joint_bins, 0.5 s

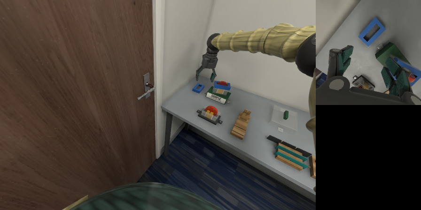R joints 116 2 45 56 -42 -74 22, 937 48 139, -2 0 -100, 25 -97 0, 84. Torso joints 530. Camera 126 34 584, 67 30 -68, 41 -91 0

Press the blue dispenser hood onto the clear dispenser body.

97 102 114 64 142 117 176 192 128
